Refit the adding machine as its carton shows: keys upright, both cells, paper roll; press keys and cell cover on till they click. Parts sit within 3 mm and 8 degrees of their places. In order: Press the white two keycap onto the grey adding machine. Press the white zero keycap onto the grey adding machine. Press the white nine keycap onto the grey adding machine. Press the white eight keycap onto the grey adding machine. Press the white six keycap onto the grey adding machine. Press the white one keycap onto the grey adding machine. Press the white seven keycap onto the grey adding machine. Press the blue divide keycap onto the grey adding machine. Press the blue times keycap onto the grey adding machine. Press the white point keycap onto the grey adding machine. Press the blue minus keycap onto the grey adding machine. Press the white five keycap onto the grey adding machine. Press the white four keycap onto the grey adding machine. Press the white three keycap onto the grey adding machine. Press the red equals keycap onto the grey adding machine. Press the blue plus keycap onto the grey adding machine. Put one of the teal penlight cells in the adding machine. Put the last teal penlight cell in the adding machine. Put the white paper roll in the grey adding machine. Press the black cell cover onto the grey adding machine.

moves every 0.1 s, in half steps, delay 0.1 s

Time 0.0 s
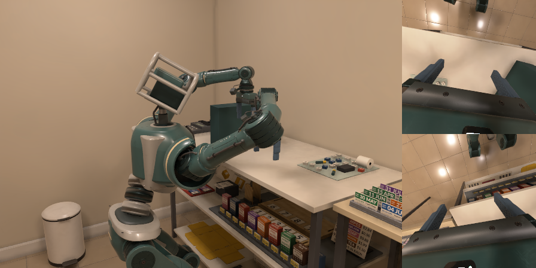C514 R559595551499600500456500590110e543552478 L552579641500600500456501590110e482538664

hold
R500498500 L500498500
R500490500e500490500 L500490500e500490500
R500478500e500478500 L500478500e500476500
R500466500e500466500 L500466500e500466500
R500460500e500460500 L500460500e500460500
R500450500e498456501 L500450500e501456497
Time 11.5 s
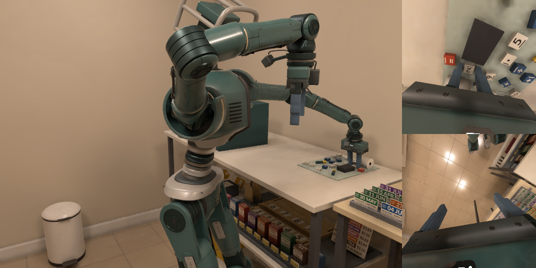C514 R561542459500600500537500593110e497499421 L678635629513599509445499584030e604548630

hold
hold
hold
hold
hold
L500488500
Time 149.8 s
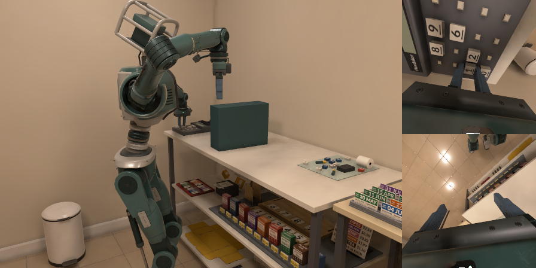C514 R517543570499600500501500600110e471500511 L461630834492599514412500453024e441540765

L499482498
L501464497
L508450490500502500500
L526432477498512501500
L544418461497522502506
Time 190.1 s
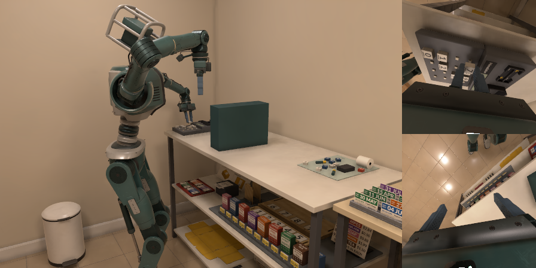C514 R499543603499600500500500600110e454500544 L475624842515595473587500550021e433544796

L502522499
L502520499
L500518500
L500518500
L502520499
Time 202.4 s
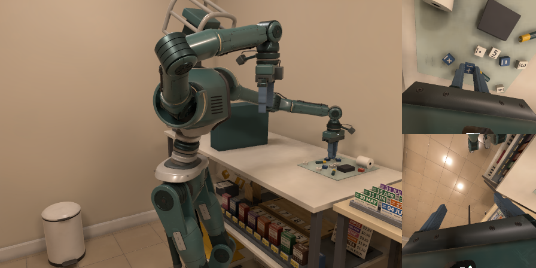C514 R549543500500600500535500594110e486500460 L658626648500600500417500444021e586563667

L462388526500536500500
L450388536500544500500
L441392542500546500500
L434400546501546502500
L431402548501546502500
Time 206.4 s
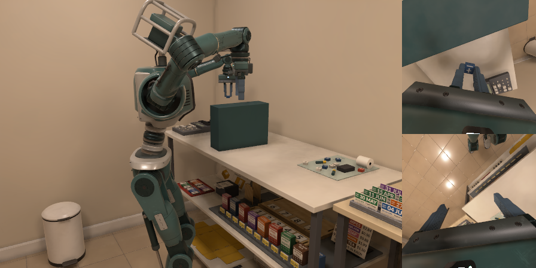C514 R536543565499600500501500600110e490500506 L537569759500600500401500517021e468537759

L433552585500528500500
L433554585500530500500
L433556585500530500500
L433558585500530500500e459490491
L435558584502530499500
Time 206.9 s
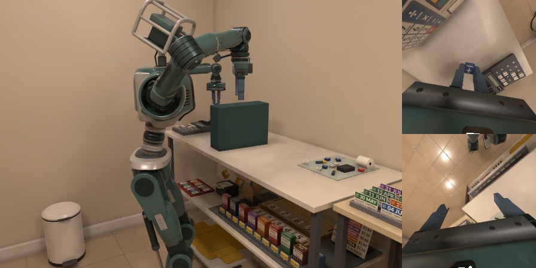C514 R536543565499600500501500600110e490500506 L519583781500600500409500542021e449529757

L435558584503530501500
L435560581501530502500
L437564580500530500500
L439566579502530499500
L439568576503530501500
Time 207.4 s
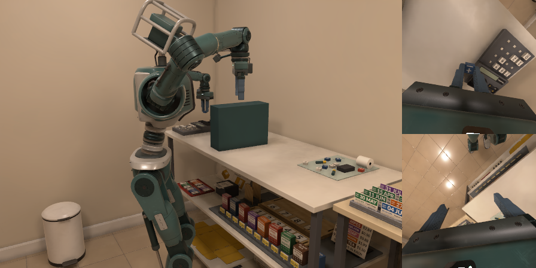C514 R536543565499600500501500600110e490500506 L501599804500600500424500565021e445529756

L441576572501530502500
L447580566500530500500
L464574548502530499500
L481562526502528499500
L492542510501520502500
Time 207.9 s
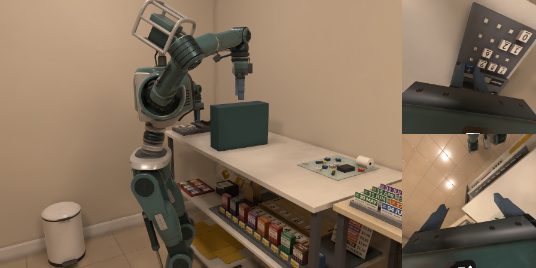C514 R536542565500600500501500600110e490500506 L488619820501600500444500583021e453536759

L497522502501510502500
L500508500
hold
L502502499
hold
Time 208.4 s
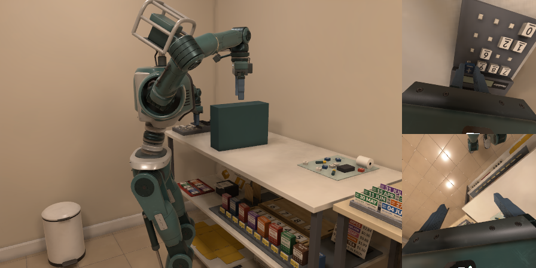C514 R536543565499600500501500600110e490500506 L488623820500600501450499587021e457538759

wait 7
L502500499
hold
hold
hold
L497510499
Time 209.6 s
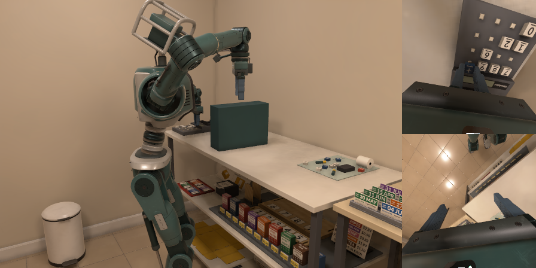C514 R536543565499600500501500600110e490500506 L488623820500600501450499587021e457538759

L496518498
L499520498
L499518498
L500518500
L500520500
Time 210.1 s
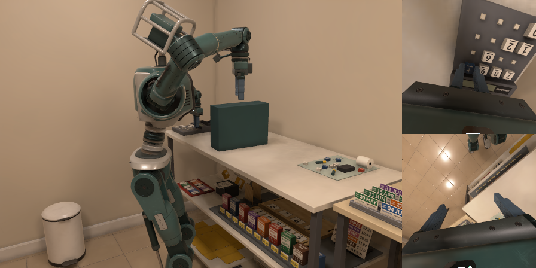C514 R536543565499600500501500600110e490500506 L488627820500600501450499587021e458539759

L502522499
L502524499
L502526499
L502528499498500501500
hold
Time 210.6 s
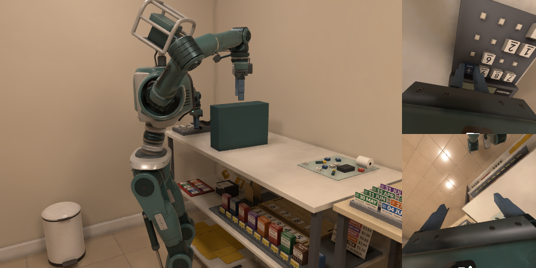C514 R536543564500600501501499600110e490500506 L488629820500600501450499586021e461540759

hold
L500514500
L500504500498500501510
L500500500498500501503
L498500501
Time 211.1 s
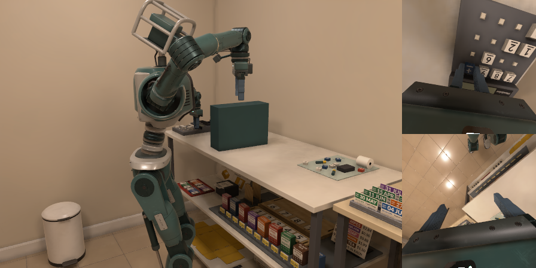C514 R536543565499600500501500600110e490500506 L488629820500600500450500586029e460540759

hold
hold
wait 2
L498492501
L498482501
L500464500
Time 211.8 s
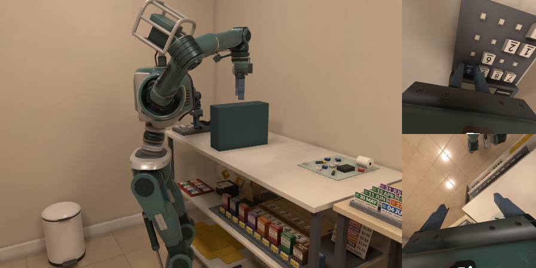C514 R536542565499600500501500600110e490500506 L487628820500600500450500587024e460539759

L504446500
L510422494500504500500
L518400491500506500506
L526384486500506500500
L535376480500506500500e475486494
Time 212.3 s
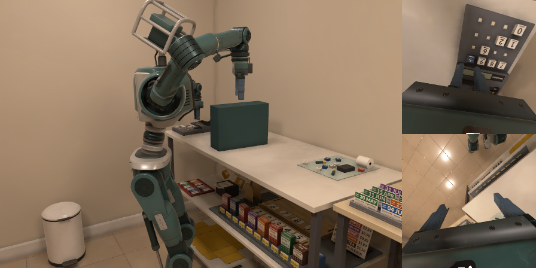C514 R536542565499600500501500600110e490500506 L489611819500600500452500587028e451534758

L542374476500506500500e489490497
L548376475500506500500
L551382473500506500500
L552392470498508501500
L543416475497508499500
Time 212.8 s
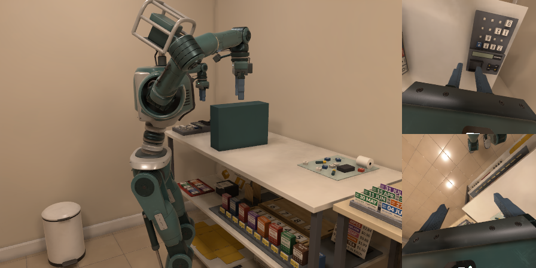C514 R536542565499600500501500600110e490500506 L500578813500600501456499590030e450531758

L533442481
L520470490
L507492496500502500500
hold
hold
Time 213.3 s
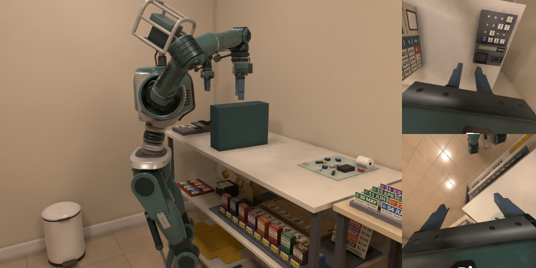C514 R536543565499600500501500600110e490500506 L507565809500600500460500592030e456532759

L502500499
hold
B502498498
B508494492
B517487483
B526480474
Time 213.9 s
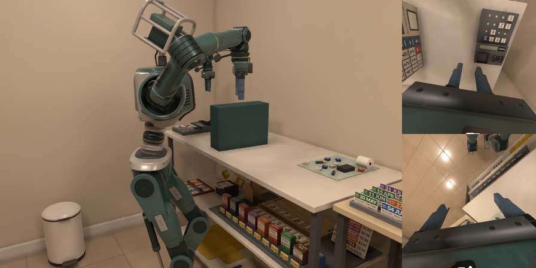C514 R536542563500600500502500600110e490500505 L510565808501600500461500592030e458532758

B534474467
B539469462
B543466457
B545464454
B546463453
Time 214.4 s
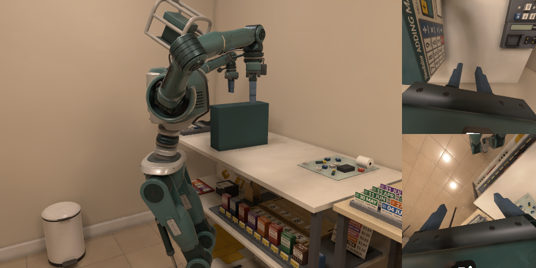C514 R546542535500600500516500599110e492500481 L555565780500600500474500597030e502532735

B545464455
B542467458
B537471463
B530476469
B523482477
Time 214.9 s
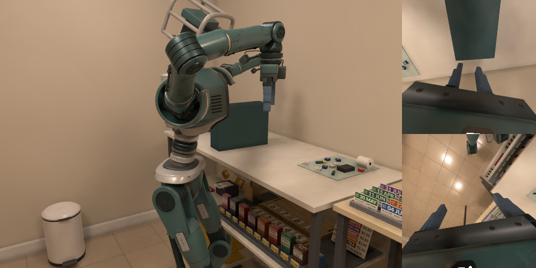C514 R553543502499600501531500595110e491500458 L600565743500600500490500599030e538532709

B515489485
hold
hold
hold
hold
